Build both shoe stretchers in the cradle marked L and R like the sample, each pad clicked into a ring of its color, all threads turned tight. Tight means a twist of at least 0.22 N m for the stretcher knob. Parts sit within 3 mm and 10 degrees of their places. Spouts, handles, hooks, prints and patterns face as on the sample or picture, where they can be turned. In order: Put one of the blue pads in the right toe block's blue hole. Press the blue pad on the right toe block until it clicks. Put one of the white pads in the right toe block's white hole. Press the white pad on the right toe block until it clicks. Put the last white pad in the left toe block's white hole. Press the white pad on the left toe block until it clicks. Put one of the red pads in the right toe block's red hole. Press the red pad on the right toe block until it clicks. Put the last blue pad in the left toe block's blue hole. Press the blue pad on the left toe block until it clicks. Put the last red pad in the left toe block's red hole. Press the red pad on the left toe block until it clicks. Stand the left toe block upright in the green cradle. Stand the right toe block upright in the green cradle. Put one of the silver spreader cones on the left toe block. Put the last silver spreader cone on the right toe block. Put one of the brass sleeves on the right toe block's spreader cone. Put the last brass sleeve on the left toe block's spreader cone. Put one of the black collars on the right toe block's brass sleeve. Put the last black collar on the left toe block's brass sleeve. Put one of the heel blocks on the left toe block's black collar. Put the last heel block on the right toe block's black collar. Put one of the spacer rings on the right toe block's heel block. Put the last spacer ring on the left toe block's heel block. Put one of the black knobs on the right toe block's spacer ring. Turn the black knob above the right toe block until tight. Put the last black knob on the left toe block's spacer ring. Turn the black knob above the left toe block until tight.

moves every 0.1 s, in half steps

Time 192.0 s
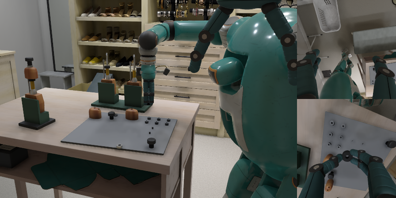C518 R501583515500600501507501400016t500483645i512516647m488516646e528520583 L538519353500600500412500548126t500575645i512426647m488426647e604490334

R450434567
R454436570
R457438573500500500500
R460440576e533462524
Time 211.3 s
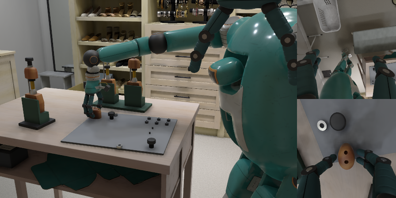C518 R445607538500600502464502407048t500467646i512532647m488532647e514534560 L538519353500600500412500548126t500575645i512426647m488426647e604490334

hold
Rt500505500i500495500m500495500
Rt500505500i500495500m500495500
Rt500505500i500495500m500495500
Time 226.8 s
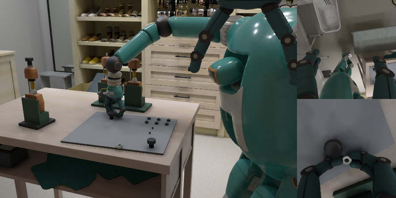C518 R466614543500600502430499571012t500484629i512513630m488514630e521516575 L538519353500600500412500548126t500575645i512426647m488426647e604490334

R502466501
R499442504
R497424510t500503499i500498499m500496498e515456514
R496412514e517452515
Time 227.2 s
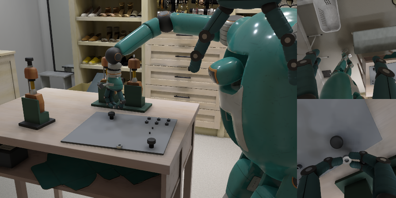C518 R466602544500600502430499571012t500484629i512513630m488514631e523510578 L538519353500600500412500548126t500575645i512426647m488426647e604490334

R494408521e521456516
R493406527e522460517
R491406533e523464515
R491410539e521470514
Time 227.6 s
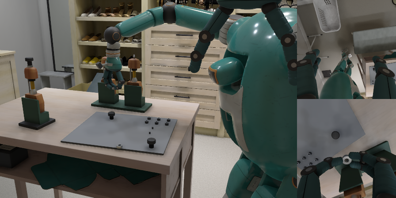C518 R465582550500600502430499571013t500484629i512513630m488514631e528501581 L538519353500600500412500548126t500575645i512426647m488426647e604490334

R488408544e522470512
R489416549e516474509
R486416552e515472504
R486422558
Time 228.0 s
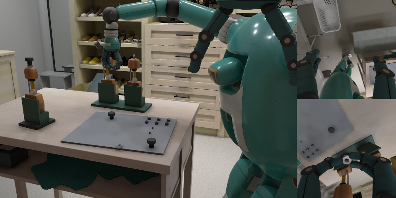C518 R463564559500600501430499571013t500484629i512513630m488514631e532495583 L538519353500600500412500548126t500575645i512426647m488426647e604491334

R484424564
R482436572
R479450577i500497499
R479466583
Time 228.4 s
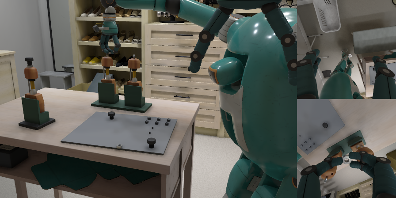C518 R459548574501600501430500572012t500484629i512513630m488514631e533492583 L538519353500600500412500548126t500575645i512426647m488426647e604490334

R482484574
R485500556t500504499m500495498
R490508537i500497498
R495508519i500496498
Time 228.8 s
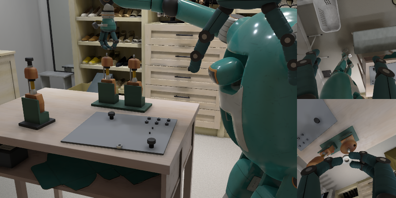C518 R456546589501600501430500571012t500484629i512513631m488514631e529494580 L538519353500600500412500548126t500575645i512426647m488426647e604490334

R498502508t500505498m500494497
R499500502
hold
hold
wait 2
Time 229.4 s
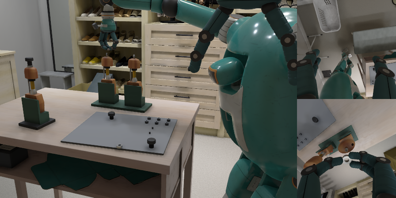C518 R456546590501600502430499572012t500484629i512512631m488514631e529495580 L538519353500600500412500548126t500575645i512426647m488426647e604490334

R491502494
R485504488498502499500
R487510488
R491514494
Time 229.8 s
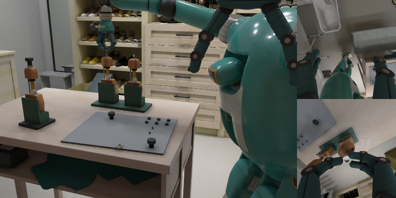C518 R453548588501600501431500572012t500484629i512512631m488514631e527496578 L538519353500600500412500548126t500575645i512426647m488426647e604490334

R495516496
R499516498
R501516498
R500518500
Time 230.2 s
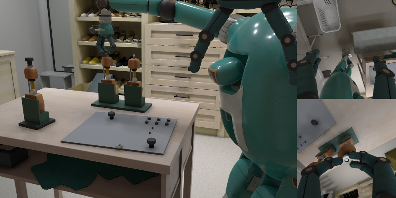C518 R453551587501600501431500572012t500484629i512512631m488514631e526497578 L538519353500600500412500548126t500575645i512426647m488426647e604490334

R499520502
R500518500
R500510500
hold
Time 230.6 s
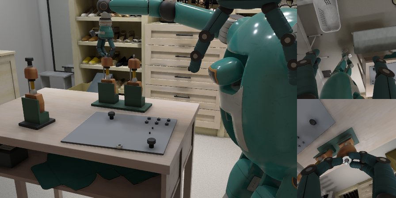C518 R453554588501600501431500572012t500484629i512512631m488514631e527499579 L538519353500600500412500548126t500575645i512426647m488426647e604490334

hold
hold
R500502500500498500500t500502499i500498499m500497499e499494498
R500502500500496500500t500501500i500499500m500500501
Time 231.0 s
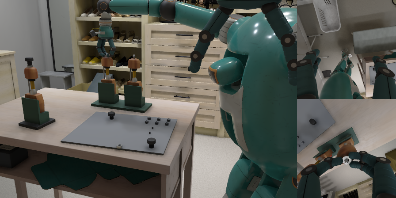C518 R453554588501600501430500571012t500484629i512513631m488514631e527498579 L538519353500600500412500548126t500575645i512426647m488426647e604490334

R500502500500496500500t500498500i500502500m500502500
R500500500t500497500i500503500m500503500
R498490499500502500500t500496500i500504500m500505500
R498478499t500493501i500508500m500507500
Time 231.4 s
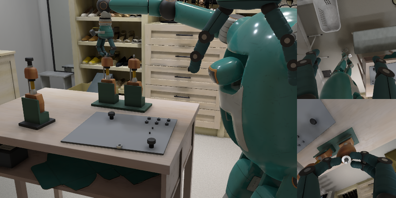C518 R453553588501600501430500571019t500480629i512516631m488517631e526498578 L538519353500600500412500548126t500575645i512426647m488426647e604490334

R501462496t500496500
R503452490500498500500t500498500
R507460469500494500500
R513478445500490500500
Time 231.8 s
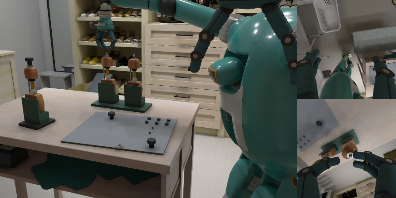C518 R453545584501600501428500570027t500477629i512521631m488522631e527494577 L538519353500600500412500548126t500575645i512426647m488426647e604490334

R518500426501488498500
R519520414501486498500e514488508
R521534408500486500500
R521540408500486500500
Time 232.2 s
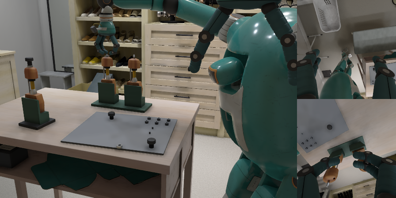C518 R457548566501600502422500562027t500477629i512522631m488522631e530492579 L538519353500600500412500548126t500575645i512426647m488426647e604490334

R520544410498486499500
R520546410498486499500
R520550412500486500500
R520550412500486500500e481508480
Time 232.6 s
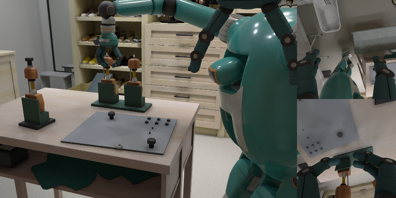C518 R462560544500600502415499552027t500477629i512522631m488522631e527494578 L538519353500600500412500548126t500575645i512426647m488426647e604490334

R520552412498486499500e478508475
R520552412498484499500e474512472
R519554414498484499500e473516470
R519554414500486500500
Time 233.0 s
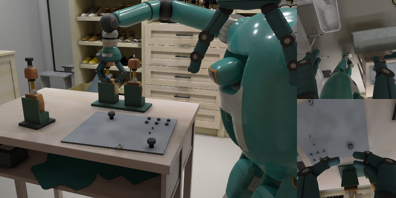C518 R466572524500600501409500541027t500477629i512522631m488522631e522497572 L538519353500600500412500548126t500575645i512426647m488426647e604490334

R519552414500486500500
R519554414500486500500
R519554414498486499500
R519554416498486499500e471524446
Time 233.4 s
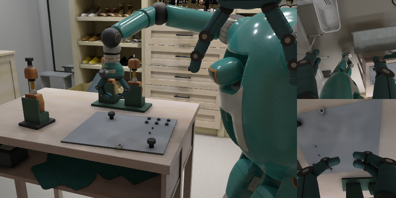C518 R469582507501600501405500533027t500477629i512522631m488522631e514502561 L538519353500600500412500548126t500575645i512426647m488426647e604490334

R519556416500486500500e473524441
R519554414499484502500e474528437
R521554415499484502500
R519554416500486500500
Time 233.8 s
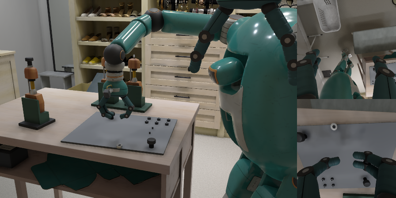C518 R474596486500600502402500520027t500477629i512522631m488522631e508509547 L538519353500600500412500548126t500575645i512426647m488426647e604490334

R518552418498486499500
R517548422498488499500
R514538440499490502500
R510528457499492502500e497514458
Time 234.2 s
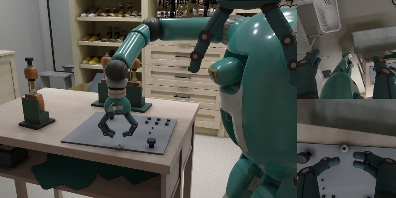C518 R477606470500600501401500511027t500477629i512522631m488522631e505517533 L538519353500600500412500548126t500575645i512426647m488426647e604490334

R504516476
R503506488500498500500
R501502496
hold
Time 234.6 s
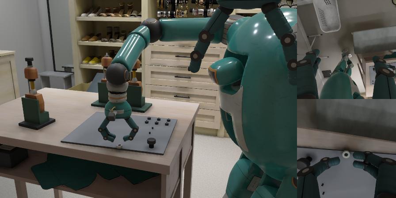C518 R477607468500600501400500510027t500477629i512522631m488522631e505518529 L538519353500600500412500548126t500575645i512426647m488426647e604490334

hold
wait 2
R500510500
R500518500
R500524500
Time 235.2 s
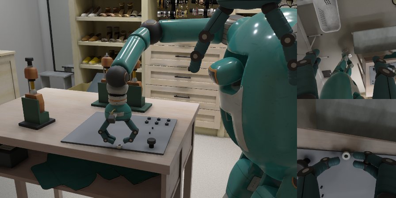C518 R477610468500600501400500510027t500477629i512522631m488522631e505519529 L538519353500600500412500548126t500575645i512426647m488426647e604490334

R500526500
R501522498
R500514500
R500508500
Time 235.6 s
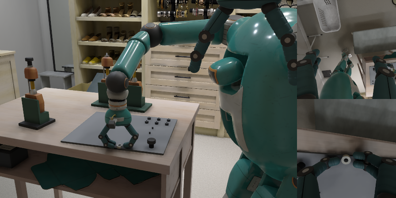C518 R477614468500600501400500510027t500477629i512522631m488522630e505522528 L538519353500600500412500548126t500575645i512426647m488426647e604490334

hold
hold
Rt500507500i500495500m500495500
hold
Ri500495500
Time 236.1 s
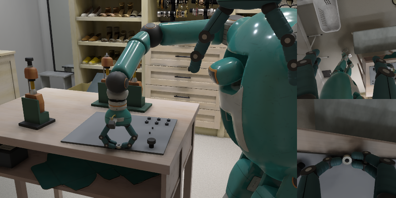C518 R477614468500600501400500510018t500483629i512518631m488518630e505522528 L538519353500600500412500548126t500575645i512426647m488426647e604490334

Ri500495500m500496501
Ri500495500m500496501
Rt500501501i500495500m500496501
Rt500497501i500495500m500501501
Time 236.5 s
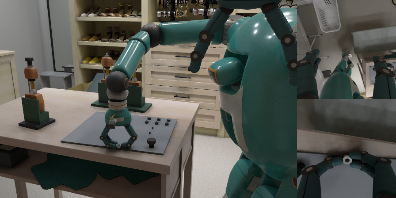C518 R477614468500600501400500510013t500484629i512514631m488515630e505522528 L538519353500600500412500548126t500575645i512426647m488426647e604490334

Rt500499500i500500499m500499500
Rt500502499i500499499m500498499
Rt500505497i500498498m500497498
hold
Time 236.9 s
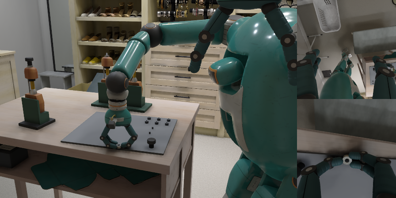C518 R477614468500600501400500510012t500484628i512513630m488514630e505522528 L538519353500600500412500548126t500575645i512426647m488426647e604490334

Rt500505498i500496498m500496499
Rt500504499
hold
Ri500497499
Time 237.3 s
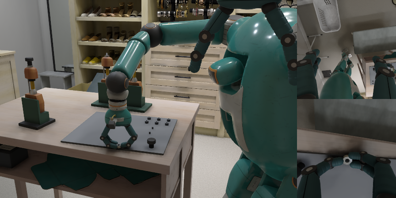C518 R477614468500600501400500510011t500485628i512512630m488514630e505522528 L538519353500600500412500548126t500575645i512426647m488426647e604490334

R502496501
R502486501
R501466504i500496499m500495498
R501444513
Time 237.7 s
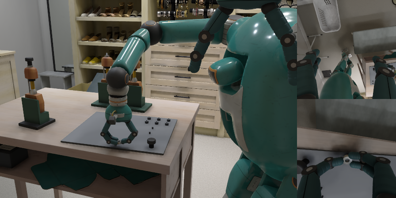C518 R478609468500600501400500510011t500485628i512512631m488514631e505520529 L538519353500600500412500548126t500575645i512426647m488426647e604490334

R501430527
R503424542e507444552
R503422557e510440561
R505426566e516446569
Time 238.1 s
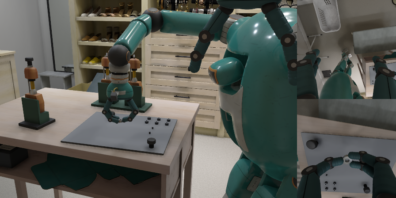C518 R478594477499600501400499510011t500485629i512512631m488514631e507508540 L538519353500600500412500548126t500575645i512426647m488426647e604490334

R506430570e522454572
R504432576e527458574
R505438580e532462573
R507440581e536466572
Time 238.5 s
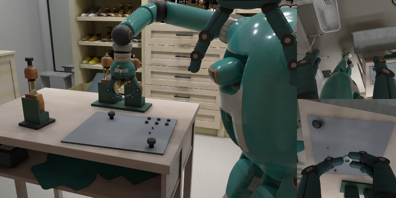C518 R480577496500600501400500510011t500485629i512512631m488514631e513499556 L538519353500600500412500548126t500575645i512426647m488426647e604491334

R504442582e541470569
R506446585e546474568
R505448586e549476565
R505454586e550480561
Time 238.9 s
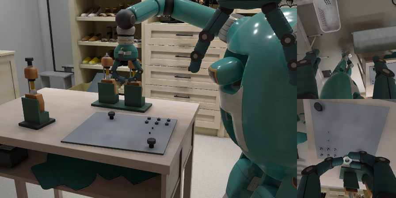C518 R482565515500600501401500510011t500485629i512512631m488514631e523493572 L538519353500600500412500548126t500575645i512426647m488426647e604490334

R505454588
R506456591500500500500
R506458591
R506460593
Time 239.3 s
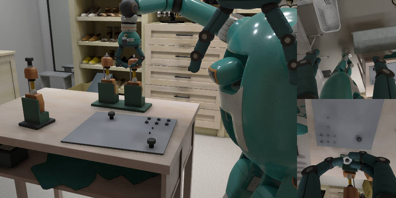C518 R483555535500600500401500510011t500485629i512512631m488514631e536490585 L538519353500600500412500548126t500575645i512426647m488426647e604490334

R505464595
R507468595
R507470595
R507474597t500504499m500494497
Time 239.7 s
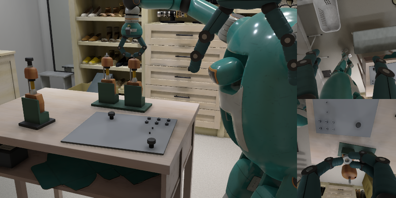C518 R485548556500600500401500510011t500485629i512512631m488514631e548490593 L538519353500600500412500548126t500575645i512426647m488426647e604490334

R505480597
R506486593
R506492578
R503500557
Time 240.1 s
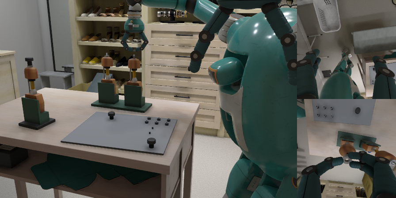C518 R487545575501600500401500510011t500485629i512512631m488513631e557492598 L538519353500600500412500548126t500575645i512426647m488426647e604490334

R501504535
R502506517
R500506506
hold
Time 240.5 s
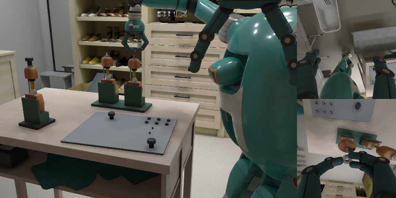C518 R487547579501600501401501510011t500485629i512512631m488513631e558492599 L538519353500600500412500548126t500575645i512426647m488426647e604490334

hold
hold
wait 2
R499500498504500501500
R499500496510500501500
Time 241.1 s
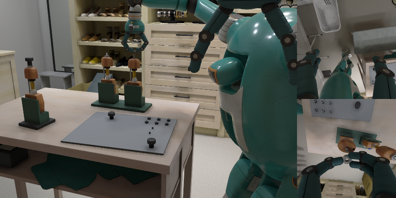C518 R487547578500600503401500510011t500485629i512512631m488513631e558492599 L538519353500600500412500548126t500575645i512426647m488426647e604490334

R500500494515500500500e492490492
R498500491516500500500
R497502487512500501500
R498506483506500500500
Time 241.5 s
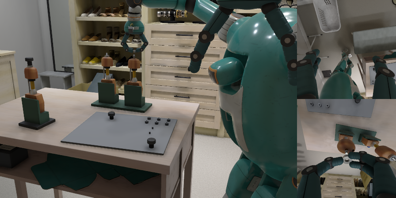C518 R487547576500599513401499510011t500485629i512512631m488513631e556491598 L538519353500600500412500548126t500575645i512426647m488426647e604490334

R499510487
R499512496
R500514500
R500514500
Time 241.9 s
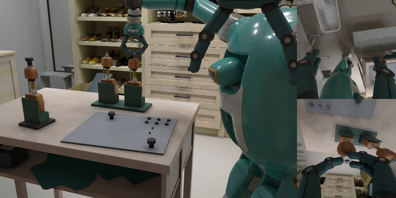C518 R487550575500599513401499510011t500485629i512512631m488513631e555491597 L538519353500600500412500548126t500575645i512426647m488426647e604490334

R500516500
R500518500
R500518500
R500516500
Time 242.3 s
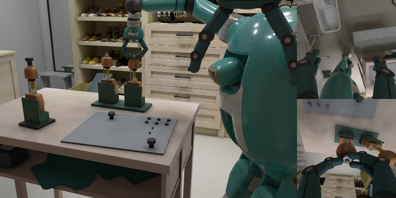C518 R487553575500599513401499510011t500485629i512512631m488513631e555492597 L538519353500600500412500548126t500575645i512426647m488426647e604490334

R500510500
hold
hold
hold
hold
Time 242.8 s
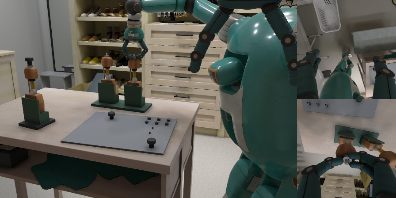C518 R487554575500599513400499510010t500485629i512511630m488513630e555492597 L538519353500600500412500548126t500575645i512426647m488426647e604490334

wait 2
R500502500500498500500t500503498i500498499m500496497
R500502500500496500500t500501500i500499500m500498499
R500502500500496500500t500499500i500501500m500501500
R500500500t500498500i500502500m500502500
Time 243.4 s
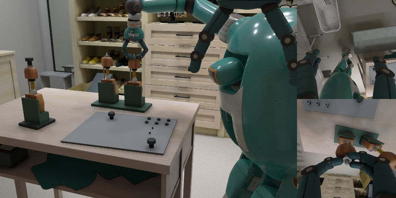C518 R487554575500599513400499508011t500484629i512512630m488514630e555492598 L538519353500600500412500548126t500575645i512426647m488426647e604490334

R500490500500502500500t500497500i500504500m500504500
R500476500t500496500i500505500m500505500
R499464498498500499500t500489502i500513500m500511500
R496464493498494499500t500491501
